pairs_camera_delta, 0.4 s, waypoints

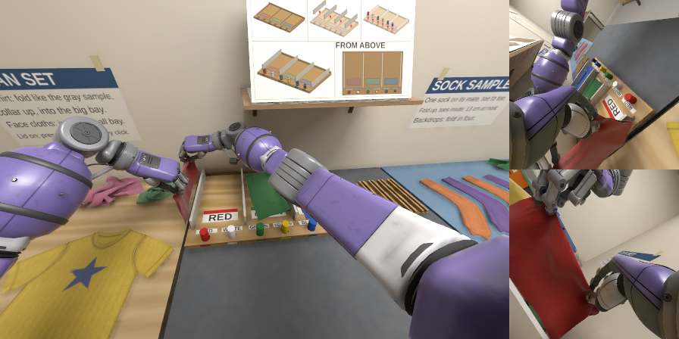R -249 -39 633, -58 41 70, -81 -19 -56, 0, tips 20 44 122, 23 58 123, 5 45 124, -10 44 55. L -230 59 482, -3 58 82, -99 6 -9, 0, tips 17 -49 121, 23 -63 124, 6 -56 124, -11 -44 55. Base. Head -28 36. Camera 496, 0 -81 -59

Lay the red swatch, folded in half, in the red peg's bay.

R: position x=+118 y=+33 z=+44 rotation rx=-2.0 ry=+10.6 rz=-6.2 thumb thumb_x=-3 thumb_y=+10 thumb_z=-4 index index_x=-1 index_y=-3 index_z=-1 middle middle_x=+0 middle_y=-6 middle_z=-4 ring ring_x=+0 ring_y=+0 ring_z=+0 | L: position x=+114 y=+41 z=+49 rotation rx=-0.5 ry=-0.1 rz=+0.1 thumb thumb_x=+0 thumb_y=-9 thumb_z=-4 index index_x=-1 index_y=+4 index_z=-1 middle middle_x=+0 middle_y=+7 middle_z=-4 ring ring_x=+0 ring_y=+0 ring_z=+0 | base forward=+0 left=+0 turn_left=+0.0
